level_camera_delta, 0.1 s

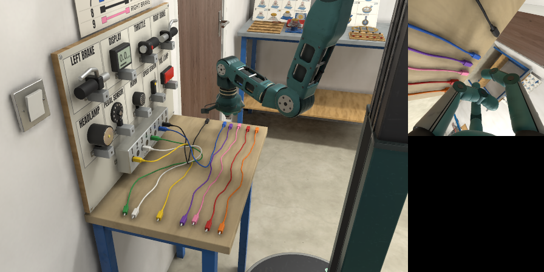R 98 623 1254, 11 76 64, 13 -65 75, 29, tips 0 29 106, 18 10 152, -17 10 152. Base. Camera 1511, 0 50 87, 100 0 0

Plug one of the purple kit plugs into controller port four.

R502515503500510500499t500500500i500500499m500500500 B500500500
